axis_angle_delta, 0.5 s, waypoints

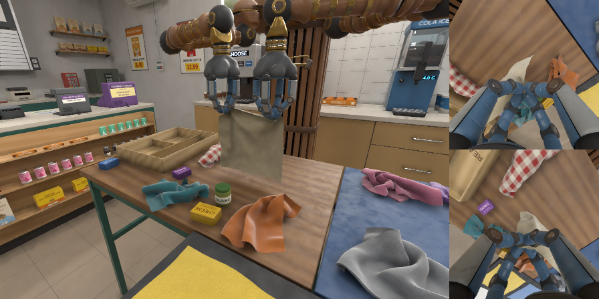R 638 -26 266, -1 0 -100, 0 100 0, 5, tips 0 -12 176, 10 -1 173, -1 13 175, -14 0 175. L 637 161 265, -1 0 -100, 0 100 0, 8, tips 0 14 177, 14 -1 176, 1 -13 176, -12 1 176. Base. Camera 1256 401 391, -77 -53 -36, -56 83 -2

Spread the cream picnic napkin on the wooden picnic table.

right position: -3.4 0.0 -4.4; rotation: 0.07 -1.00 0.00 2.6; gripper: 0.0; thumb: 0.0 0.9 -0.5; index: -1.0 0.1 -0.7; middle: 0.1 -1.4 -0.8; ring: 1.4 0.0 -0.8
left position: -3.4 -0.1 -4.4; rotation: -0.04 -1.00 0.02 2.4; gripper: 0.0; thumb: 0.0 0.0 -0.1; index: -0.4 0.1 -0.2; middle: -0.1 0.3 -0.1; ring: 0.3 -0.1 -0.2
base: 0.0 0.0 0.0
